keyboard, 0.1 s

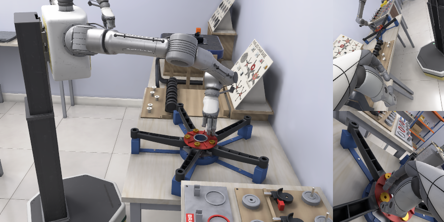R 225 736 1256, 0 100 0, -20 0 -98, 27, tips 15 29 134, 26 72 136, 7 72 135, -11 44 72. L -361 528 2119, 0 100 0, -54 0 84, 4, tips 17 -36 122, 19 -66 124, 7 -47 80, -11 -43 71. Base. Camera 1620, 2 46 89, 100 -4 0

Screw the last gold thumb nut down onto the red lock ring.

R> a1 r1 w1 q12 L> x1
